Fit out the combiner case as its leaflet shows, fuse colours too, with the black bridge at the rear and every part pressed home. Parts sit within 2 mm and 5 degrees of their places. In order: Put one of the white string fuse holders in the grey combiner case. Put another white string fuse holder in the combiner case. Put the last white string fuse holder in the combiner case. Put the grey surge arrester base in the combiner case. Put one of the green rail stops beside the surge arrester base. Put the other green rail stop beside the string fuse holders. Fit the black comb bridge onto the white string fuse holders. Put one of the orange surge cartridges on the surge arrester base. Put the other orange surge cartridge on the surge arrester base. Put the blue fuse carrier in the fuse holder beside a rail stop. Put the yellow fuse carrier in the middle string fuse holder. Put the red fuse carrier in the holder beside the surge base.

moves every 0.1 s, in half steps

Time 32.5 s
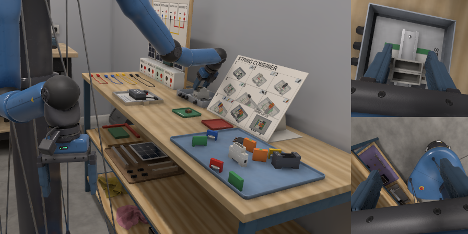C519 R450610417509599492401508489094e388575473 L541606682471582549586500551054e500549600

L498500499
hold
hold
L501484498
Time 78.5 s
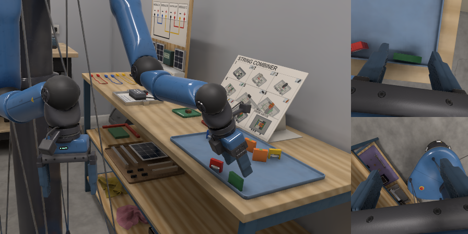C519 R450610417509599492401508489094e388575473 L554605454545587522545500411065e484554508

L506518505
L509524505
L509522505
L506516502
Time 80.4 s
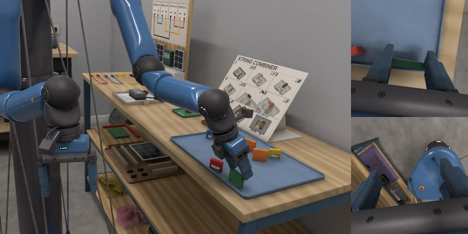C519 R450610417509599492401508489094e388575473 L556608455545587522545500411051e485554508

L499432507
L499428517
L497438533
L497456559500498500500
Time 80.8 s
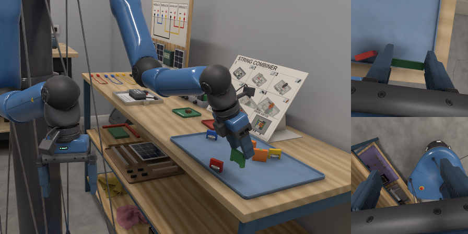C519 R450610417509599493401508489094e388575473 L555593459545587522544500410051e484556510

L496474583
L495486608500496500500
L493494622500494500500
L491496628502492501500
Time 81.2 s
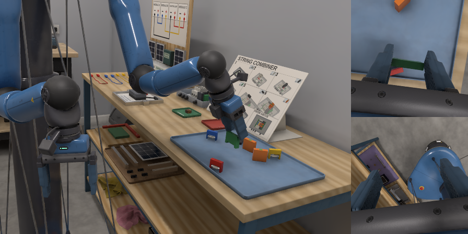C519 R450610417509599493401508489094e388575473 L554589481544587522547499412051e479565525

L490496629503490500500
L492498631503488500500
L493500629502486501500
L493500629500484500500
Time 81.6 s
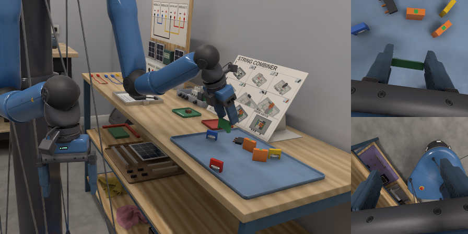C519 R450610417509599493401508489094e388575473 L552588509542587526554500416051e472572540

L492498631501484498500
L492498631503482500500
L492500631503480500500
L492500631500480500500
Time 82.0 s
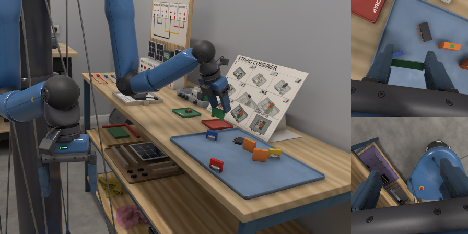C519 R450610417509599493401508489094e388575473 L549588537538587532564500424051e464574551

L492500631500478500500
L493500629503476500500
L492500631503476500500
L492500631503474500500
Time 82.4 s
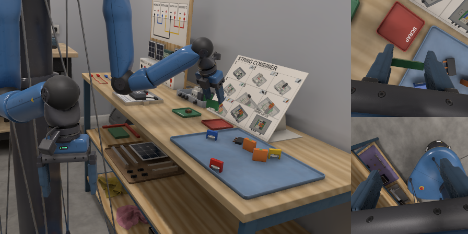C519 R450610417509599493401508489094e388575473 L547588566532587537576500435051e459575556

L492500631502472501500
L490500632500472500500
L490502632501472498500
L492502631503470500500
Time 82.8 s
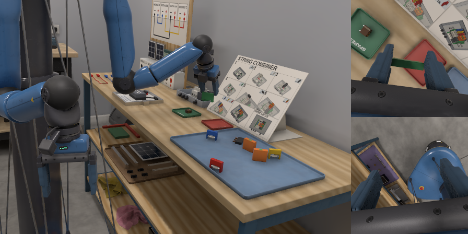C519 R450610417509599493401508489094e388575473 L544588594524587543588499452051e461575558

L492500631502468501500
L492500631502466501500
L490502632503466500500
L489502631501466498500
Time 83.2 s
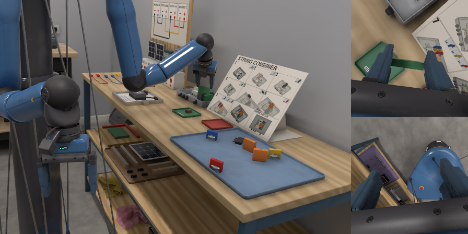C519 R450610417509599493401508489094e388575473 L542588622512587548597500475051e470573565

L490502629500464500500
L490502629502462501500
L490502629503462500500
L490502629501460498500
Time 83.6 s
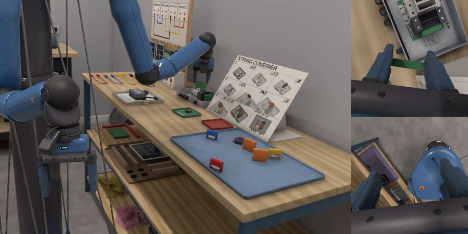C519 R450610417509599493401508489094e388575473 L539589650499587550600500502051e480569577

L489502628500460500500
L488504625500460500500
L490504619503460500500
L491506605503464500500
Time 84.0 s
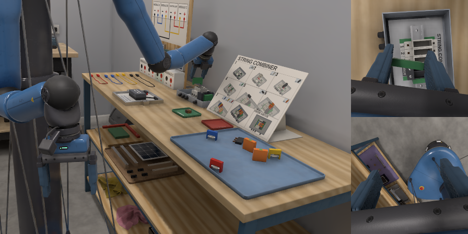C519 R450610417509599493401508489094e388575473 L536590677484587547595501532051e491558595

L494510589501470498500
L498522564500476500500
L501536541500482500500
L505550517501488498500
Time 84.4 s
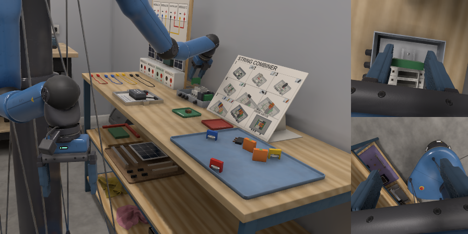C519 R450610417509599492401508489094e388575473 L535595691475587543587501549051e497546607

L508556499
L509550492
L506536492500500500500
L504522495
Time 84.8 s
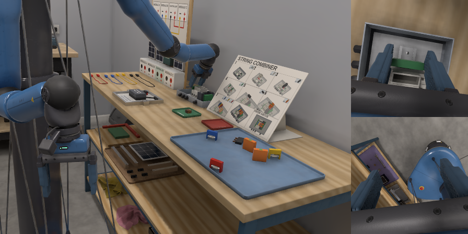C519 R450610417509599492401508489094e388575473 L536606691474587543586500551051e498545607

L502512497
hold
hold
hold
hold
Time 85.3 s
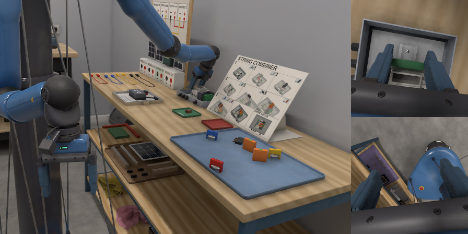C519 R450610417509599492401508489094e388575473 L537608690474587543586500551051e498545607

L501502496
L503504492502500501500
L502508494
L500512497
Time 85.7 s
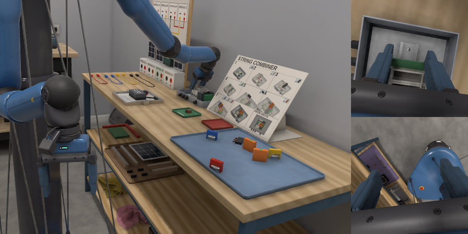C519 R450610417509599492401508489094e388575473 L537609689474586543586500551051e499545606

L500514500
L500516500497500500500
L498520499
L498526499497500500500
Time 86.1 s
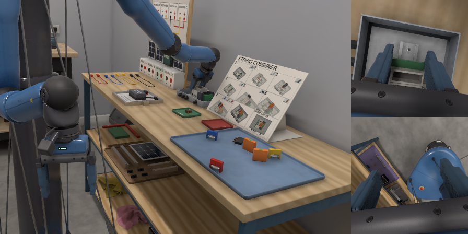C519 R449610417509599493401508489094e388575473 L537610689474586543586500551051e500543607

L498534499
L498540499494500501500
hold
hold
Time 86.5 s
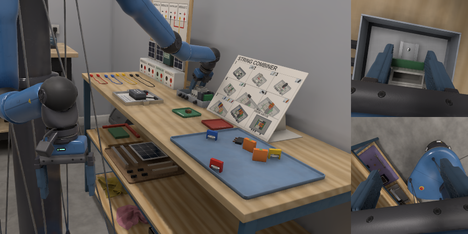C519 R449611416509599493401508489094e388575473 L537610689474587543586500551051e501542609

L498528499497500500500
L498516499499500502500
L498504499499500502500
L498496499500500500500
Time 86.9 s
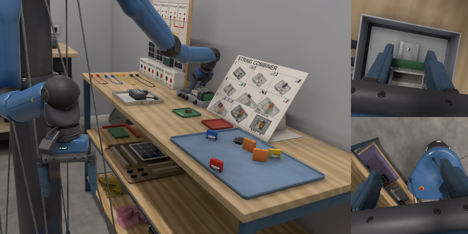C519 R450610417509599492401508489094e388575473 L537610689474587543586501552051e499544607

L498494499
hold
hold
L500496500500500500510
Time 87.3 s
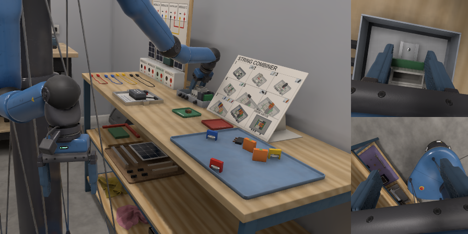C519 R450610417509599492401508489094e388575473 L537610689474587543586500552051e499545606

L501498498
L501500498
hold
hold
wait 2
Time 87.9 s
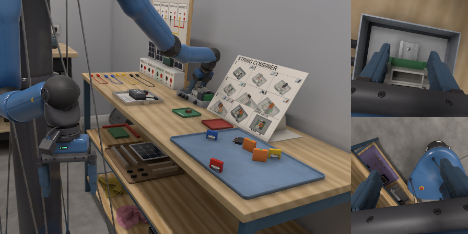C519 R450610417509599492401508489094e388575472 L537610689474586543586500552061e499545607

hold
L498486499
L498470499
L501450493
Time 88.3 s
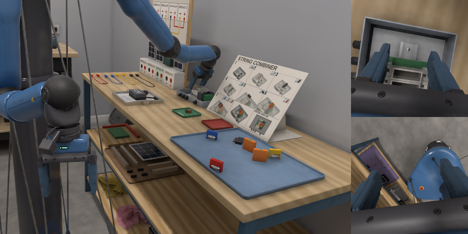C519 R450610417509599492401508489094e388575473 L537606689474586543586500552061e498545606

L502436484502502501487
L504432465502506501500
L509434446502508501500
L513448419503512502500
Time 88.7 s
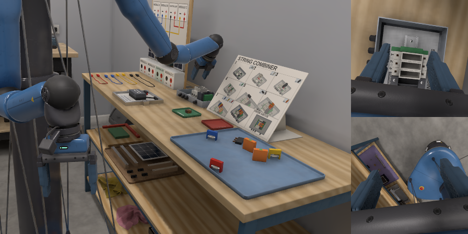C519 R450610417509599492401508489094e388575473 L539591680476586546588500547054e496551600

L517464397505516504500
L519478385505518504500
L520484384505518504500
L521490382505520504500
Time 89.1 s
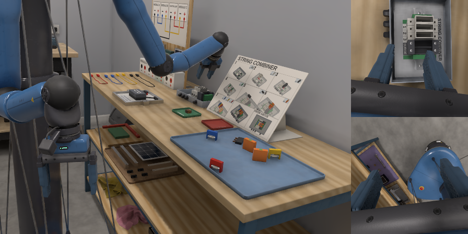C519 R450610417509599492401508489094e388575473 L544586655481583552594500534048e492561585

L521494382505520504500
L521496382504520501500
L522496380504520501500
L522498380506520502500
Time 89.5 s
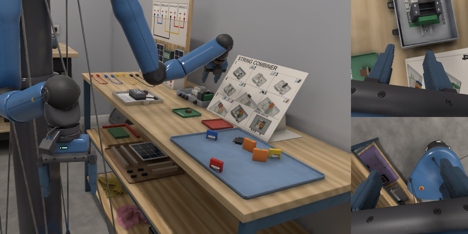C519 R450610417509599492401508489094e388575473 L548585629489581558598500519048e487568571

L522500380506522502500
L522500380504522501500
L522502380504522501500
L522504380504522501500
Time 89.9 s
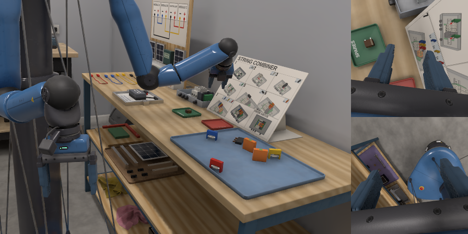C519 R450610417509599492401508489094e388575473 L554585603498578562600500502048e482570561

L522506380506522499500
L522510380506520499500
L524514379506520499500
L524518382506522499500
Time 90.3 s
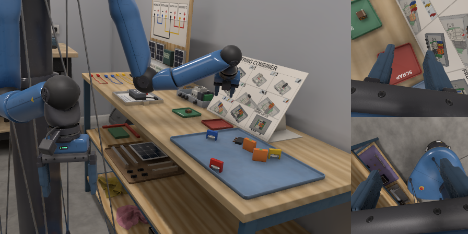C519 R450610417509599492401508489094e388575473 L559587577509575566599500487048e480571553

L526526383506522499500
L526534386504520498500
L525540387503518500500
L523546396503516500500
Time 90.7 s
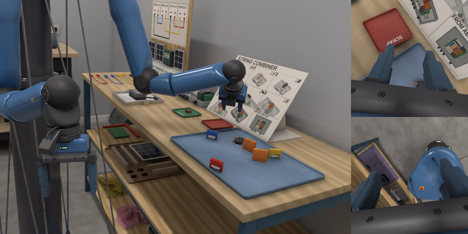C519 R450610417509599492401508489094e388575473 L564594552519572567596501473048e481570545

L523550409501514498500
L518552425501512498500
L514550443501510498500
L511546463500508500500
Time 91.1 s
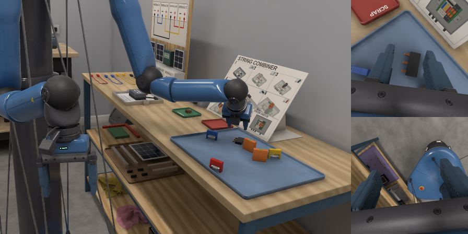C519 R450610417509599492401508489094e388575473 L568605537525571566594500465048e484568539

L509538479
L505528491
L501518498
L500510500
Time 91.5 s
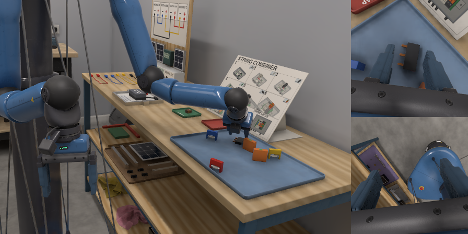C519 R450610417509599492401508489094e388575473 L569611535525571566593500464048e485567537

hold
hold
hold
L502500501501508498500
L502504504501514498500
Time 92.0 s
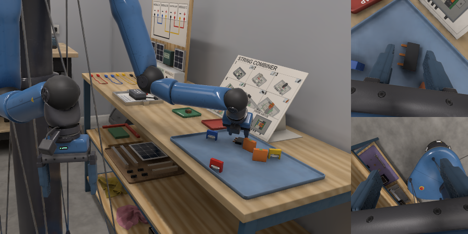C519 R450610417509599492401508489094e388575473 L569611535527571565592500462048e484568538

L504510508500510500500
L504516511500504500500
L506520512
L506520512
